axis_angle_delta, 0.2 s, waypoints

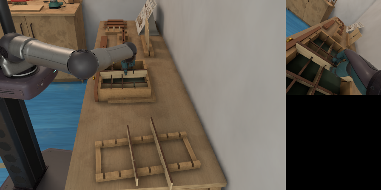R 443 331 88, -2 11 -99, -21 97 11, 1, tips 15 41 124, 24 56 125, 6 57 125, -10 41 58, -20 38 56. Base. Camera 669 -797 724, -9 82 -57, 99 13 2

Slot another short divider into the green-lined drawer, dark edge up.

position: 0.1 0.0 -1.9; rotation: -0.39 0.92 -0.01 1.1; gripper: 0.0; thumb: 0.2 2.1 -0.9; index: -0.2 -0.9 -0.3; middle: -0.1 -0.9 -0.4; ring: 0.0 0.0 -0.1; little: 0.1 0.0 0.0
base: 0.0 0.0 0.0
